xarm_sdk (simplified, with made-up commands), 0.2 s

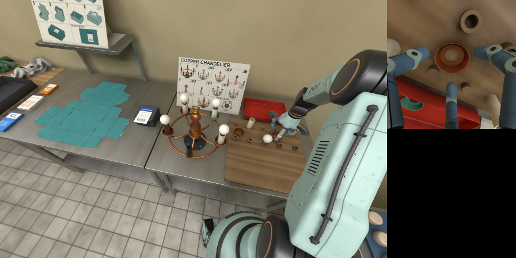R 450 -299 901, -1 0 -100, 20 98 0, 71, tips 0 -43 146, 38 21 146, -38 22 146. Base. Head -4 54. Camera 43 205 1547, 59 -4 -81, -7 -100 0
arm.set_servo_cartesian([449.9, -298.6, 901.2, -180.0, -0.5, 168.7])
arm.set_gripper_position(423)
arm.move_thumb(0.0, -43.3, 146.0)
arm.move_index(37.9, 21.4, 146.3)
arm.move_middle(-37.5, 21.5, 146.5)
base.move(0.0, 0.0, 0.0)
head.move(-4.0, 54.0)

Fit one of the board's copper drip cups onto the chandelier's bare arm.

arm.set_servo_cartesian([449.3, -298.3, 883.7, -179.9, -0.4, 168.7])
arm.set_gripper_position(371)
arm.move_thumb(0.0, -39.4, 146.0)
arm.move_index(34.0, 19.4, 146.3)
arm.move_middle(-33.6, 19.5, 146.5)
base.move(-0.1, 0.0, 0.0)
